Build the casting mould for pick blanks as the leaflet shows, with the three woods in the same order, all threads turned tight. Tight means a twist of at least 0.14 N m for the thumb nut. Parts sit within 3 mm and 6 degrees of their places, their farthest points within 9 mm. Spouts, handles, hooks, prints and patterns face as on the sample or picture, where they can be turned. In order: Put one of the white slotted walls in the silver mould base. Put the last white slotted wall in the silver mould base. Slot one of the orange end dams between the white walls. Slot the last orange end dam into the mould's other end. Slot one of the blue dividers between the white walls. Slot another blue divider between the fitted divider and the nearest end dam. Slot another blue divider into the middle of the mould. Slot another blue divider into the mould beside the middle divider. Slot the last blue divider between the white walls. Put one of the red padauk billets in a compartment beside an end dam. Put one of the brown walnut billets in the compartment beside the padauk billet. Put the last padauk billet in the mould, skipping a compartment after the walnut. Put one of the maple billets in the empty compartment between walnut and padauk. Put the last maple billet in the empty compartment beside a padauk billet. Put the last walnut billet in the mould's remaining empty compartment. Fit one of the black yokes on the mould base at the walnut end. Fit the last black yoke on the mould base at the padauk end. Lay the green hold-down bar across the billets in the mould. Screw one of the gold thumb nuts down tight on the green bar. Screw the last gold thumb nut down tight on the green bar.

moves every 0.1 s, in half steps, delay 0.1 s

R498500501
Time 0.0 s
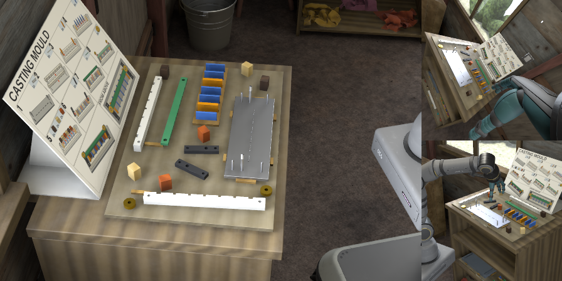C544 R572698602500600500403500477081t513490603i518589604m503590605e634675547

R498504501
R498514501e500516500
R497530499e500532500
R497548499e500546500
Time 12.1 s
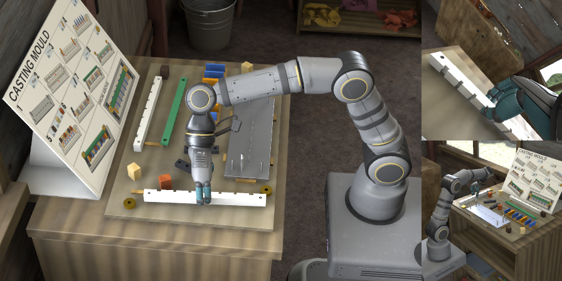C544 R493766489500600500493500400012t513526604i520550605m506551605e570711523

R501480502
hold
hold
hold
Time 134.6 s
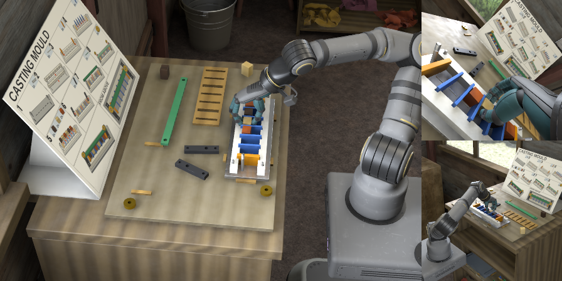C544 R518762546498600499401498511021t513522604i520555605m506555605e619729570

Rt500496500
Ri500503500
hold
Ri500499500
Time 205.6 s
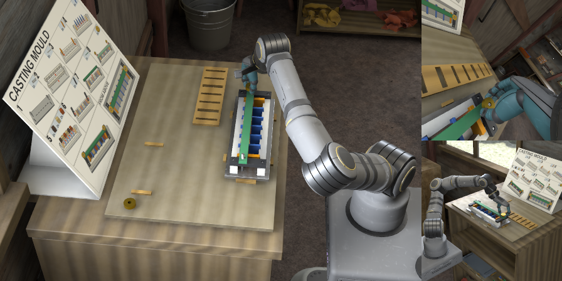C544 R521758573500600500474500596018t513524604i520554605m505556605e556734478

R500498500499620498500e444546535
R502498499499622498500e457516550
R502496499502586499500
R503496498502544499500e491494522
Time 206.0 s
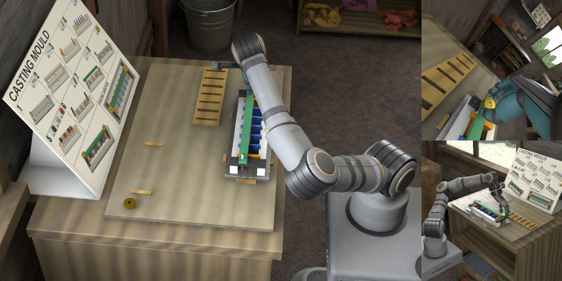C544 R521758573500600500533500594018t513524604i520554605m505556605e548741483

hold
hold
hold
R503498498499492498500t499515495i499494498m500492497
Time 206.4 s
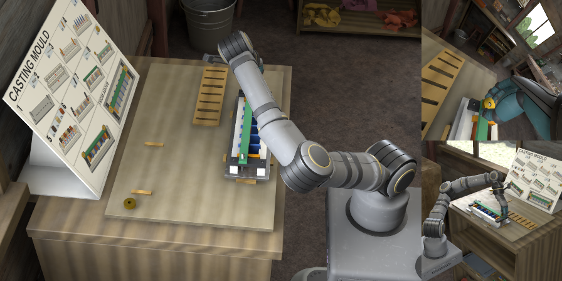C544 R521758573500600501551499586018t513524604i520554605m505556605e546740486

R503498498499488498500t500505498i500498499m500497499
R503496498499488498500t500499500i500501500m500501500
Rt500499500i500501500
Rt499499500i500502500m500502500
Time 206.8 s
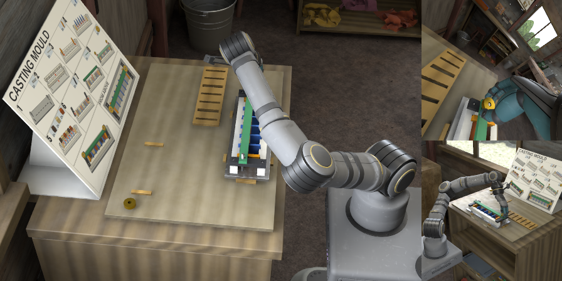C544 R521758573500600501547499588021t513522604i521554605m505556605e547740485

R500498497500490500500t499499500i500502500m500503500
R499498498498454501500t499495500i499507500m500506500
R499498498498412501500t499493500i499507500
R500498500500382500500t500495500e595420464
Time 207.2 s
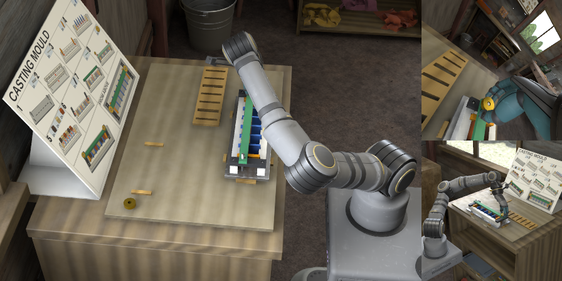C544 R521757573500600500539500592027t513519604i521558605m505560605e549738483

R500498500500372500500t500498500
R501500502502370499500e621394522
R501502502502372499500
R500502503502372499500e619404589
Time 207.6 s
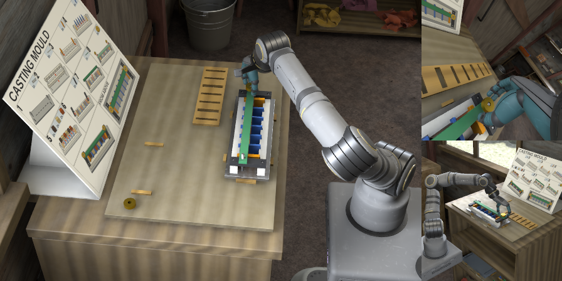C544 R521757572500600500465500594036t513515604i520563605m505563605e568722480

R500502503500370500500
R500502503500370500500e580442630
R500502503500370500500
R498502504500370500500
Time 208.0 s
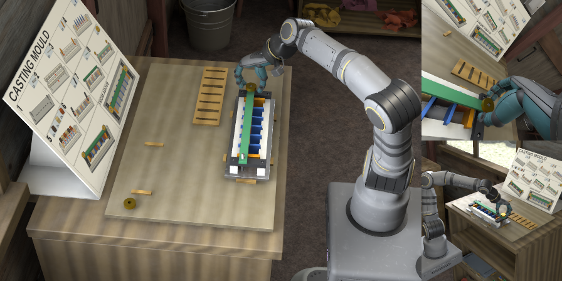C544 R522757572500600500409500541036t513515604i520563605m505563605e588707498

R500502503500370500500
R500502503500370500500
R498500501500370500500e508536661
R500500503500372500500
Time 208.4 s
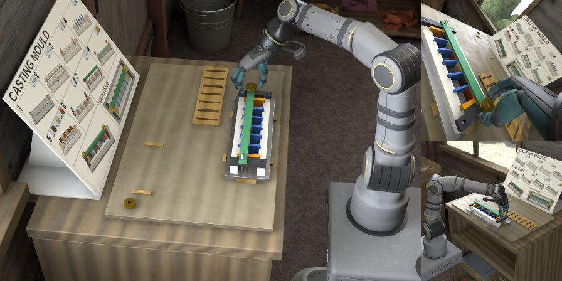C544 R521757572500600500407500462036t513515604i520563605m505563605e593705525

R501500504498380501500
R500502503499416498500
hold
hold
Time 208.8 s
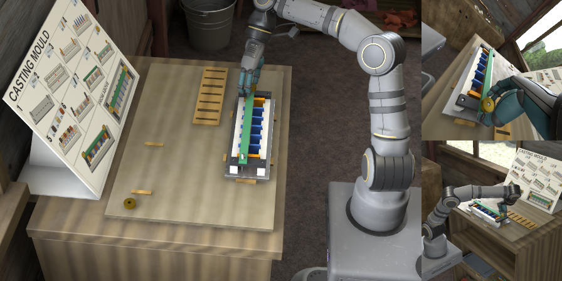C544 R521757573500600500456500410036t513515604i520563605m505563605e590714548

hold
hold
hold
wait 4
R500500500498494501500t500506500i500495500m500495500
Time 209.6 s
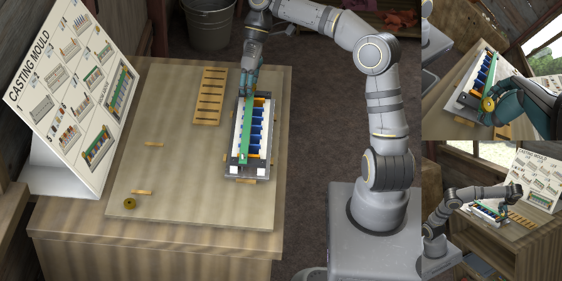C544 R521757573500600500460501408036t513515604i520563605m505563605e589715549

R499500498498488501500t500512500i500489500m500490500
Rt500512500i500489500m500489500
Rt500504499i500499500m500499500
Rt501511496i499499498m500499498
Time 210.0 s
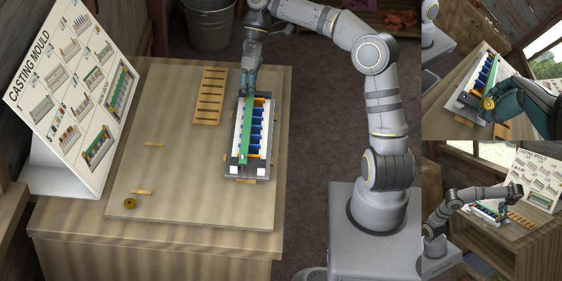C544 R521757573500600500465500406022t513521605i520555606m505555605e589716550

R500500500500506500500t502519493i499495497m500496497
R499498498500544500500t502520493i499493498m500494497
R498496497500586500500t502520493i499491498m499492497
R499496496500618500500t502519494
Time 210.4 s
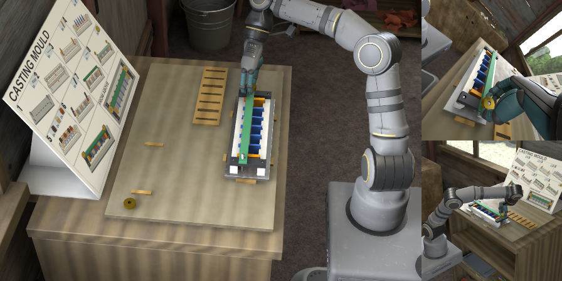C544 R521758573500600500452500412020t513523604i520556605m506555604e590715549

R499498496500628500500
R498498497500632500500t503520494m500493498
R499498498500626500500t503521493
R499498498501588502500
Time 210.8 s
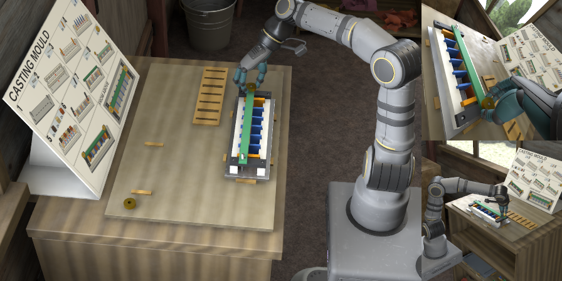C544 R521758573500600500405500470019t511523604i520555605m505554604e594705526

R499498498501544502500
hold
hold
hold
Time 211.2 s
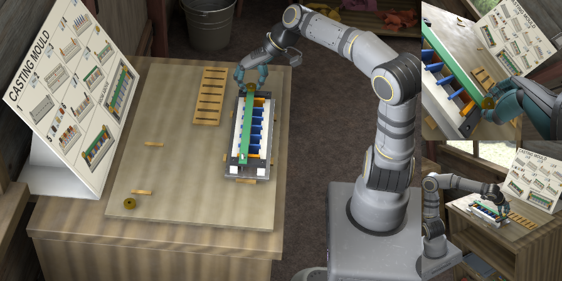C544 R522758573500600500400500498019t511523604i520555605m505555604e592704512

R497498500500524500500
R497498500500544500500e483506448
R499498498500542500500
Rt505520493
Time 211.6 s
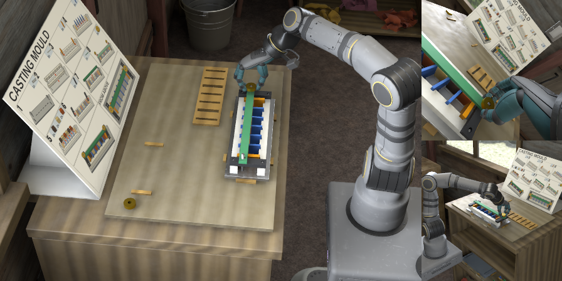C544 R522758573500600500401500514019t511523604i520555605m505555604e591704508

R497498500
hold
hold
R497498500500524500500
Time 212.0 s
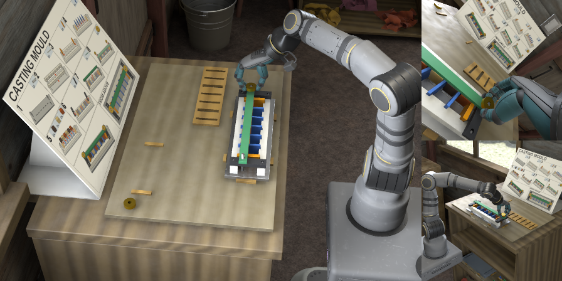C544 R522758573500600500402500520019t512523604i520555605m505555604e589705505

R497498500500542500500
R498498497500540500500
hold
R497498500
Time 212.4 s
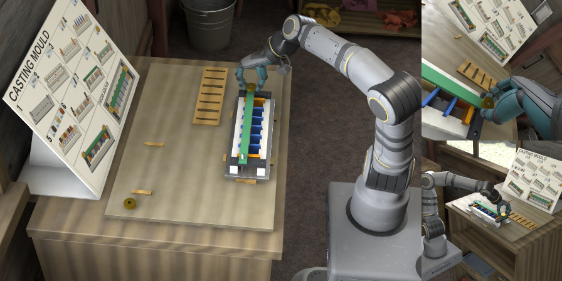C544 R522758573500600500408500538019t513523604i520555605m505555604e588706499

hold
hold
R496498498500524500500e484510472
R496498498500544500500
R496498498500542500500
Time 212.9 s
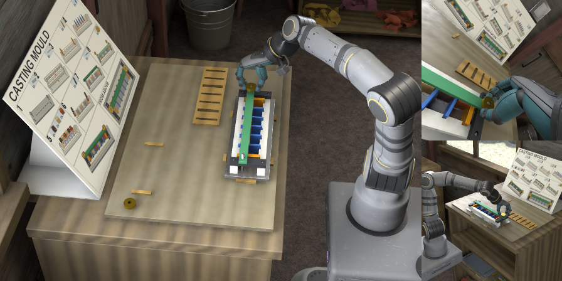C544 R522758573500600500409500542019t513523604i520555605m505555604e587707498

R497498500
hold
hold
R497498500500524500500
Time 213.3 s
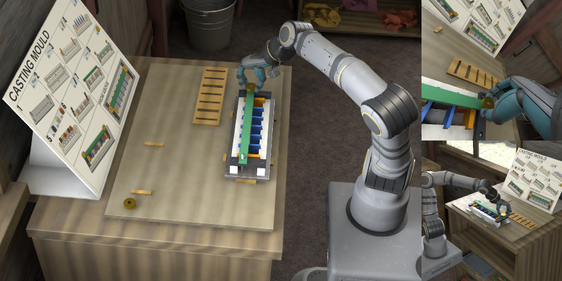C544 R522758573500600500418500558019t513523604i520556605m505555604e584709493

R497498500500542500500e463528458
R497498500500540500500
R497498500500522500500
hold
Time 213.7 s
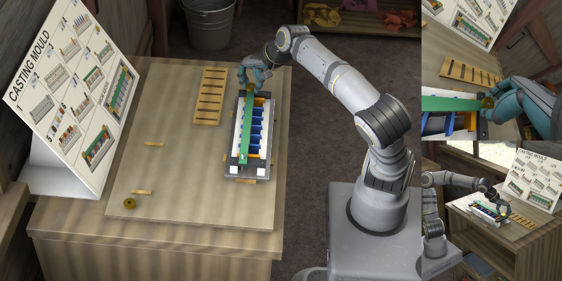C544 R522758573500600500430500571019t513523604i520556605m505555604e580712488

hold
hold
R497496500500524500500t502519494i499491497
R497496500500544500500
